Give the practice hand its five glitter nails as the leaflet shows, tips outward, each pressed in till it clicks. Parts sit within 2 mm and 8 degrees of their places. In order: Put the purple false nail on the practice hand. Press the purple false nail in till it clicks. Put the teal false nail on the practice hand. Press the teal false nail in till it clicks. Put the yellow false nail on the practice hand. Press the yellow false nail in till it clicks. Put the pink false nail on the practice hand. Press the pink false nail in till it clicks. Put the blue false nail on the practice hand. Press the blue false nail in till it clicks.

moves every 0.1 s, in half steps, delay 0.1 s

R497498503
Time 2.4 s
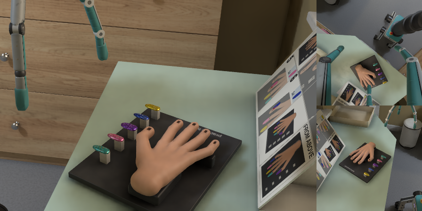C530 R463563381500600500498500600175t500404700i583548700m417548700e424505303

R499498506500496500500t500503501i497498501m503498501
R502502509500488500500t500509503i489494504m511494504
R508506516499474498500t500504500i496498500m504498500
R513512525499458498500t500502499i498499499m502499499
R521516537500438500500t500505498i497498497m503498497
R527522548500420500500t500505500i499499500m501499500
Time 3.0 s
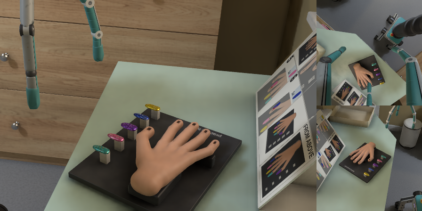C530 R464564382500600500487500599166t500409700i577545701m423545701e426505304

R532528554500408500500t500512502i486492503m514492503e551500533
R534532557500400500500t500501500i498499500m502499500
R536532559500396500500t500505499i495497499m505497499
R537532560500392500500t500507498i496498497m504498497
R537532560502392499500t500510499i493496499m507496499
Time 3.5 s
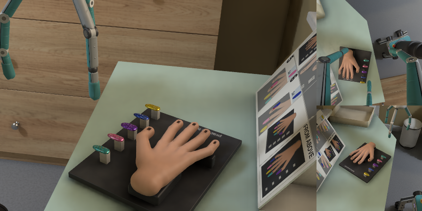C530 R470570392499600500432500574148t500418700i569540701m431540701e438505311

R535532562502392499500t500511500i491495500m509495500e554510544
R537532560502392499500t500512500i489494500m511494500
R537532560502392499500t500512500i490494500m510494500
R537532560502392499500t500512500i490494500m510494500
R537534560500392497500t500512500i490494500m510494500
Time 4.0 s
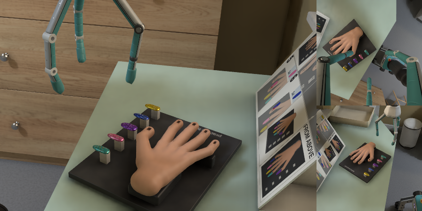C530 R478577404499600500400499508112t500438699i554531700m446531700e449507321

R538536562500392497500t500512500i490494500m510494500
R537542563500392497500t500512500i490494500m510494500e545524551
R538556565500396500500t500512500i490494500m510494500e546528556
R539572563500400500500t500512500i490494500m510494500
R533584556500420500500t500512500i489494500m511494500
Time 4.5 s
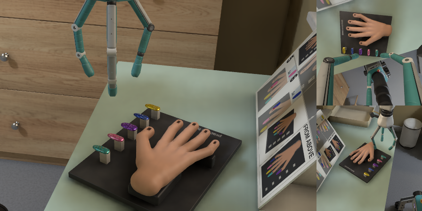C530 R487585415500600500421500439076t500457700i539522700m461522700e460512332

R526590544502448499500t500512500i489494500m511494500
R514582527t500512500i489494500m511494500
R508566516t500505500i490494500m510494500
R503542510t500505500i495497500m505497500
Rt500505499i495497499m505497499
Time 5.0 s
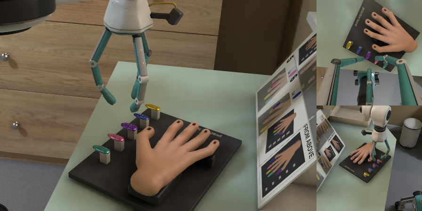C530 R492602423500600500447499415038t500475700i522513700m478513700e466520339

Rt500512497i489494496m511493496
Rt500501500i499500500m501500500
Rt500497501
hold
hold
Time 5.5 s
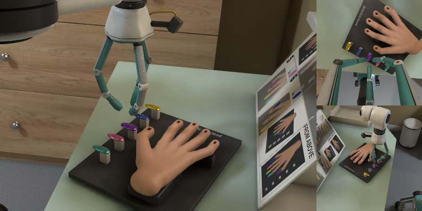C530 R492604424500600500448500415027t500480699i517510699m483510699e466522340

Rm499500500
R497496503
hold
hold
R497496503
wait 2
R498504501
R498514501
R498532501
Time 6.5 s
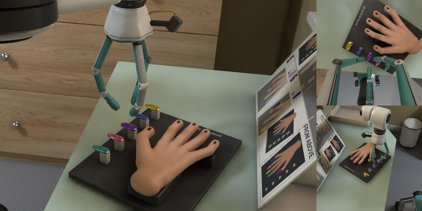C530 R492604424500600500448500415031t500478699i519511699m481511699e466521340

R498546501
R497552500
R497548500
R499536498
R498522501
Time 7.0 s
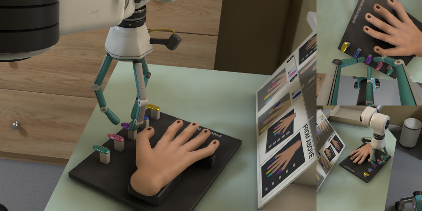C530 R492613424500600500447500415031t500478699i519511699m481511699e467526340

R498512501
hold
hold
Rt500502500i498498500m502499500
Rt500504500i496497500m504498500
Rt500504500
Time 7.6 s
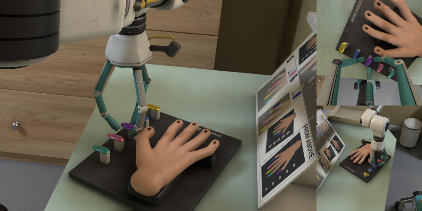C530 R492616424500600500447500415030t500479699i518511699m481511699e467527340

Rt500504500i496498500m504498500
Rt500499500i499500500m504498500
Rt500499500m504497500
Rt500503499i496497499m502498499
Rm501499499
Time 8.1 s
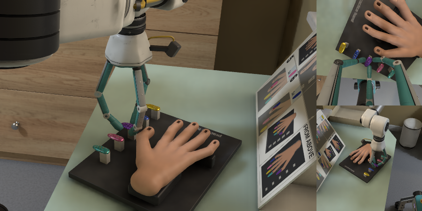C530 R492616424500600500447500415022t500481699i515509700m487508700e467527340

Rm501499499
Ri498498499
hold
hold
R497490503e499490498
R497482503
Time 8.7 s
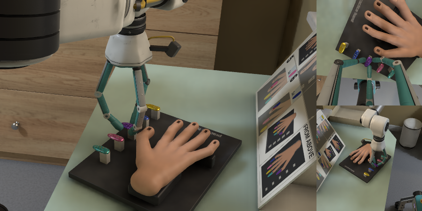C530 R492616424500600500447500415021t500482699i514509700m487508699e467527340

R498462501500502500500
R500448500500512500500
R510444497500546500500
R519452495500586500500
R526468491500618500500
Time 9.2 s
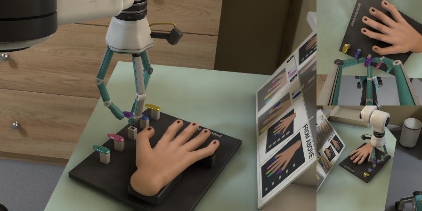C530 R493608423500600500438500422020t500482699i514509700m487508699e466523340

R530482489498634501500e497490497
R531492487498640501500e499492498
R532496489499642498500
R531500490499634498500i497499499m501498499
R528502490499622498500
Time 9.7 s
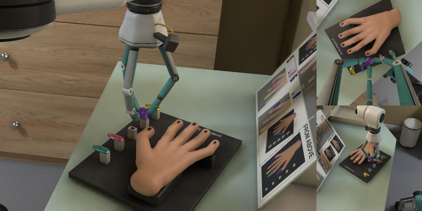C530 R499605421500600500400500502020t500482699i514509699m487508699e466521340

R519508492500592500500
R512514495500562500500
R504512499
hold
hold
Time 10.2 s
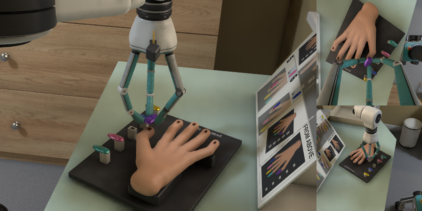C530 R503608419500600500414500551020t500482699i513510699m487508699e466522340

hold
Ri499497500
hold
R498500501500498500500
R497504500500494500500
R497508500500490500500
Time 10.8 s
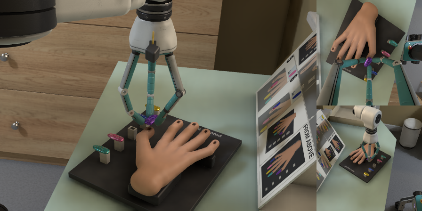C530 R503608419500600500414500552020t500482699i514509700m487508699e466522340

R497510500
R497510503
R497508503
R497508503
R498506501
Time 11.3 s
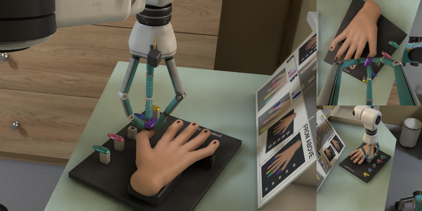C530 R503610419500600500412500548020t500482699i514509700m487508699e466523340

R498504501
Ri497498499m501499500
hold
hold
Rt500501500i499499500m501499500
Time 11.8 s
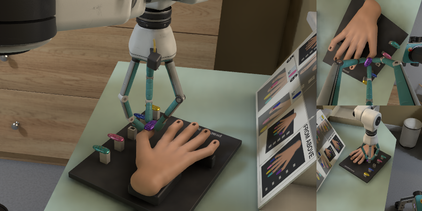C530 R503611419500600500412500548020t500482699i513510700m487508699e466524340

Rt500499500i501500500m500500499
Rm499500500
Rt500498500i502501500m498501500
Ri502501500
hold
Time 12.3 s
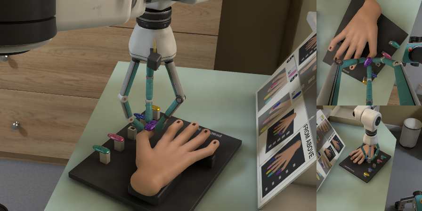C530 R503611419500600500412500548023t500481699i514510700m486508699e466524340

R497494503i502500500m498501500
R497484503
R497478500t500505500i495496499m503498500
R499476496i495496499
R499480493t500505500
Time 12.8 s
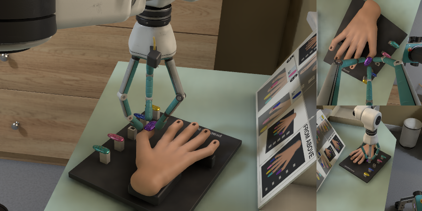C530 R503610419500600500412500548025t500481699i516510700m484509699e466523339

R498488491t500505500i496497500m503498500
R496492493t500505500m503498500
R496498495t500505500i496498500m503498500
R499500498t500505500i496498500m503498500
R498504501t500505500i496498500m503498500
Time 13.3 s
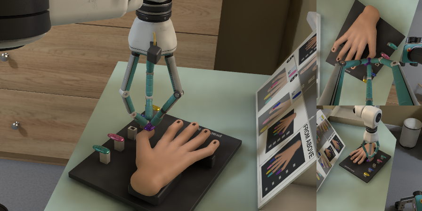C530 R502607418500600500412500548009t500490699i509505699m490506699e465522338

R498508501t500505500i496498500m503498500
R497510503t500505500i496498500m504498500
R498512501i496497500
R498512501m504498500
R498516501m504497500
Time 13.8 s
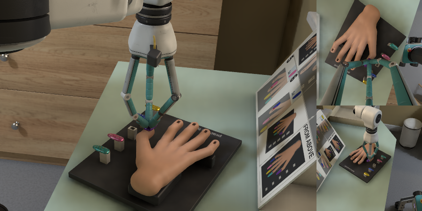C530 R503609417500600500412500548000t500495700i505504700m493504700e465523338

R498518501t500505498i496497498m503498499
R498520501i495497498
R498518501m503498498
hold
hold
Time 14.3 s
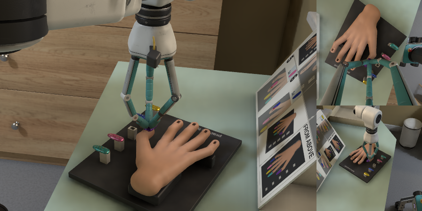C530 R503609417500600500412500548000t500495700i505504700m494504699e465524338

hold
R497500503e499494498
R496486501500498500500
R487478497500482500500
R477472491500462500500
R461476481500430500500t500501500i498497499m502499500
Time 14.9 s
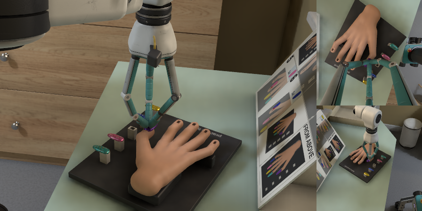C530 R502608417500600500411500546000t500496700i505504700m494504699e465522338

R449486470500404500500t500499499i500499499m501499500
R438494463500382500500t500491500i507502500m495503501
R434496461500372500500t500497500i502500500m499500500e463502445
R431496461498368501500t500494500i505503500m495503500e462500448
R431498464498370501500t500498500i502501500m498501500e462500451
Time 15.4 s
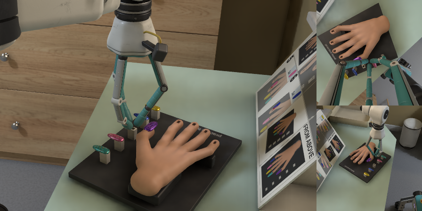C530 R493606412500600500401501485008t500489700i509505700m491505700e460522330

R435506465498378501500t500492500i507504500m493504500e463504455
R443514469500392500500t500491500i508505500m492505500
R459524479500424500500t500492500i507504500m493504500
R477528488
R489522496498482501500
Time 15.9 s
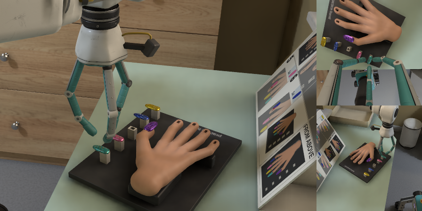C530 R481607405501600500441501419028t500480700i517510700m482510700e453522321

R496512501
hold
hold
hold
R500506503
R501516502
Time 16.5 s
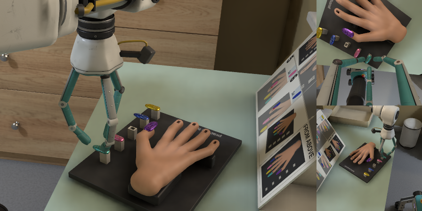C530 R480610404500600500448500415030t500478700i518511700m481511700e453524321

R501524502
R500526500
R498520501
R497516503
hold
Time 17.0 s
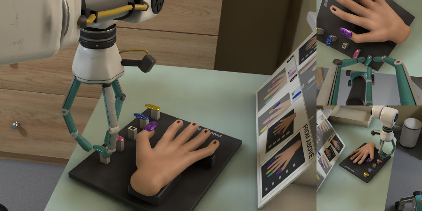C530 R480615404500600500448500415030t500478700i519511700m481511700e453526322

hold
R498500501
Rt500503500i497498500m503498500
Rt500505500i495497500m505497500
Rt500505500
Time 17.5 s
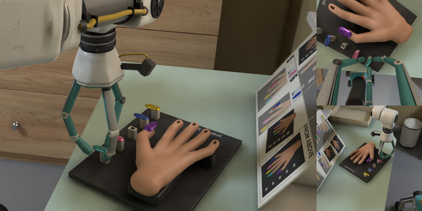C530 R480616404500600500448500415029t500479700i518510700m482511700e453526322

Rt500505500i495497500m505497500
Rt500505500i495497500m505497500
Rt500501500i499499500m505497500
Rt500503498i497498498m503498498
Ri497497498m502498498
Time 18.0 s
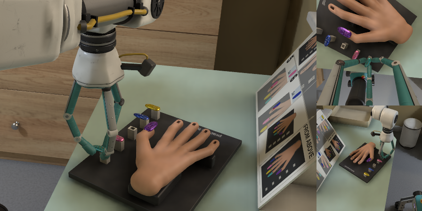C530 R480616404500600500448500415017t500484700i513508700m488508700e453526322

Rm500498499
Ri499498499
hold
hold
R498490501
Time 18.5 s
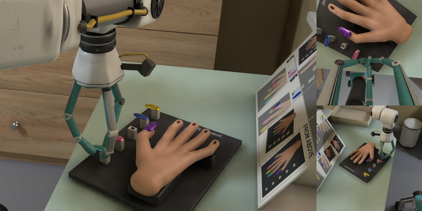C530 R480616404500600500448500415017t500484699i511507699m488508700e453526322

R498482501
R500462503500502500500t500503500i501498501m502497499
R505446506500510500500
R533442524500542500500e515474519
R564450543500580500500e536476543
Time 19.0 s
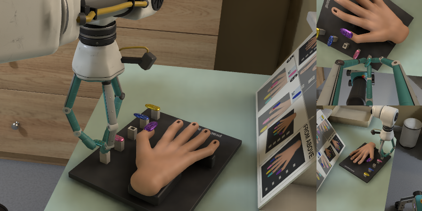C530 R481612404500600500447500415016t500484699i512506699m488507700e453525321

R593470563500616500500e553484568
R611484572500636500500e560494582
R616492575499644498500e561498592
R616496575499646498500e556504593
R612498573500640497500e551504593
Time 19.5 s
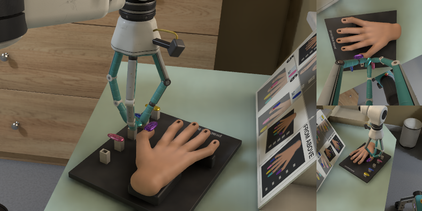C530 R498606414499600500404499472016t500484700i512507700m488507699e463521334

R602502567500628497500
R575510550500594497500
R547516531500560497500
R520516515500530497500
hold
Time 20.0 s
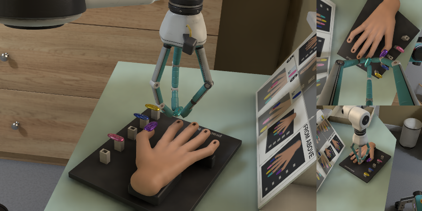C530 R517607426499600500412499548017t500484700i512507700m488507699e471522351

Ri499498499m500498499
hold
hold
R497502503500504500500
R497506503500510500500
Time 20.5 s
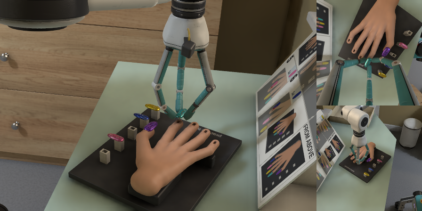C530 R518609427500600500415500553017t500484700i512507700m488507699e472523351

R495508504
R497508503
R497508503
R498508501
R500506503
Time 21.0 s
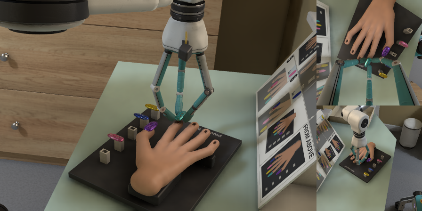C530 R517610427500600500417500556017t500484700i512507700m488507699e472524351

R500506503
hold
hold
hold
hold
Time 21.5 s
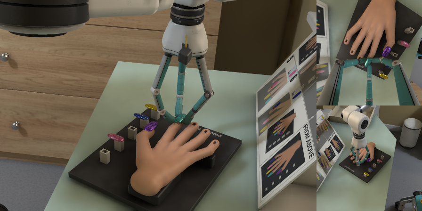C530 R518612427500600500417500556017t500484700i512507700m488507699e472525352

Rt500503499
Rt500501500i500499500m500499500
Rt500499500i501500500m499500500
Rt500498500i501501500m499501500
Rt500498500i502501500m498501500
Rm498501500
R496496501i502501500
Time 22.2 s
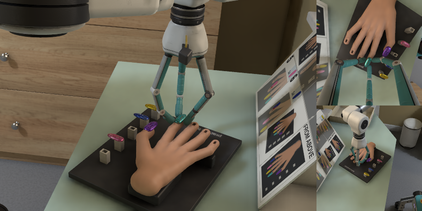C530 R518612427500600500417500556020t500482700i513508700m487508699e472525352

R496488501
R497478500t500504500i497498500m501499501
R499474498t500506500i496497500m503498501
R499476496t500506500i495497500
R499484493t500506500i495497500m505497500
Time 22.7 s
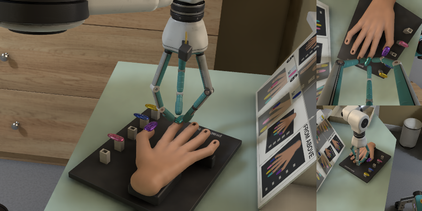C530 R518610427500600500417500556017t500485700i513507700m486508700e472524351

R498490491t500506500i495497500m505497500
R499496493t500506500i495497500m505497500
R497500497t500506500i495497500m505497500
R497504500t500505500i495497500m505497500
R498506501t500504498i496497498m504497498
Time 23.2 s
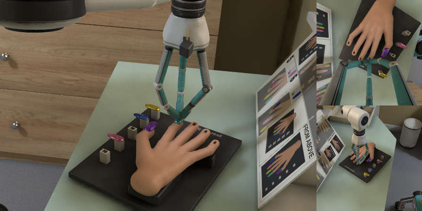C530 R518608425500600500417500556001t500494700i506504700m493504700e471523350

R498508501t500505498i495497498m505497498
R498510501m505497498
R497512503i495497498
R498514501
R498518501
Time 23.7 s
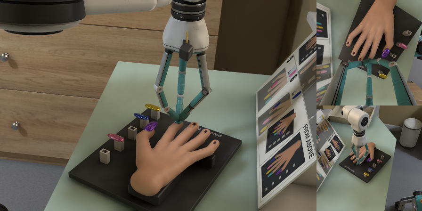C530 R518609425500600500417500556000t500495700i505503700m495503700e471524350

R498518501
R498518501
Ri494497499
Rt500506498
hold
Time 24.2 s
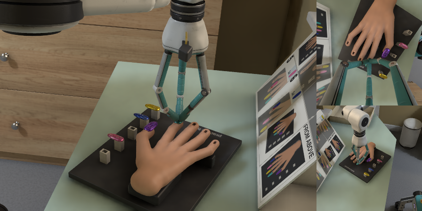C530 R518610425500600500417500556000t500495700i506503699m495503699e471524350

hold
R499500498
R498486501500498500500
R494476508500482500500
R486470517500460500500t500505498
R474474532500426500500t500502499i497498498m503498498
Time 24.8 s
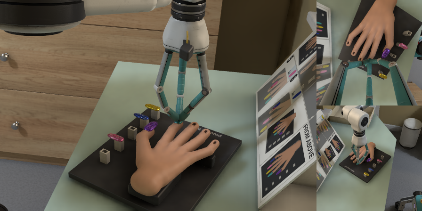C530 R518609425500600500416500555000t500495700i505503700m495504700e471524350

R468484542500398500500t500500499i499499499m501499499
R463494549500376500500t500493499i505502499m495502499e508498522
R459496554500366500500t500498500i501500500m499500500
R458498556499362498500t500494500i505503500m495503500
R458498556499364498500t500497500i503502500m497502500
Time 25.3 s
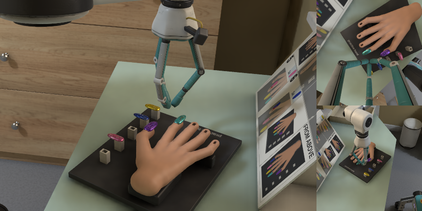C530 R512606433500600500400500492006t500491699i508504699m492505699e473522354

R461506553500370500500t500491500i508504500m493504500
R464512548500384500500t500490500i509505500m491505500
R474522534500416500500m493504500
R485528520500452500500
R494524508
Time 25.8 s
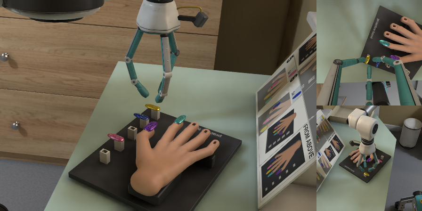C530 R505607443500600500440500420028t500479699i518510700m482510700e475524360

R497514503
R497504503500498500500
hold
hold
hold
R497506500
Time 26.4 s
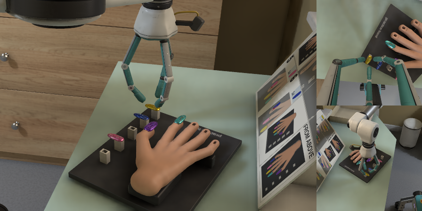C530 R505610443500600500447500415030t500478699i519511700m482511700e475526360

R497516500
R497524500
R498524501
R498520501
R498516501
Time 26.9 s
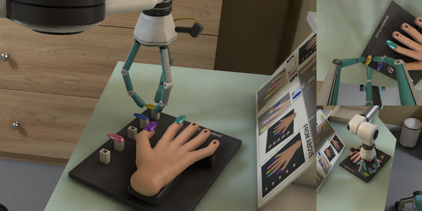C530 R504614443500600500447500415030t500478699i519511700m482511700e475527360

hold
hold
hold
Rt500503500i497499500m503498500
Rt500505500i495497500m504497500
Rm504497500
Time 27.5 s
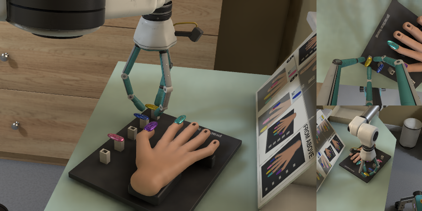C530 R504616443500600500447500415029t500479699i518510700m482510700e475529360

Rt500505500i495497500m505498500
Rt500505500i495497500m505498500
Rt500500499i499499500m505497500
Rt500502499i496497498m502497499
hold
